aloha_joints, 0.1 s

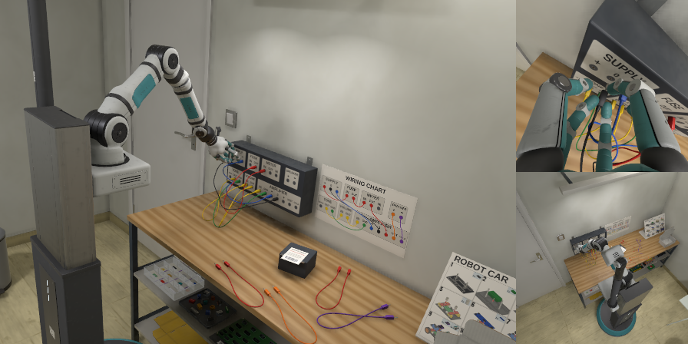R joints -19 47 97 62 -17 63, 763 176 1040, 72 -2 -70, -25 -94 -23, 51, tips 0 -37 147, 26 -8 147, 31 42 147, 1 11 145, -8 -10 146. Torso joints 844. Base. Camera -532 -1284 1688, 68 65 -34, 72 -69 9
[-0.332, 0.820, 1.700, 1.074, -0.296, 1.099, 0.32, 0.000, -0.037, 0.147, 0.026, -0.008, 0.147, 0.031, 0.042, 0.147, 0.001, 0.011, 0.145, -0.008, -0.010, 0.146, 0.844, 0.000, 0.000, 0.000]

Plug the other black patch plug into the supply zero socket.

[-0.327, 0.828, 1.672, 1.150, -0.276, 1.018, 0.23, 0.000, -0.037, 0.147, 0.026, -0.008, 0.147, 0.031, 0.043, 0.147, -0.002, -0.001, 0.141, -0.002, 0.002, 0.141, 0.844, 0.000, 0.000, 0.000]
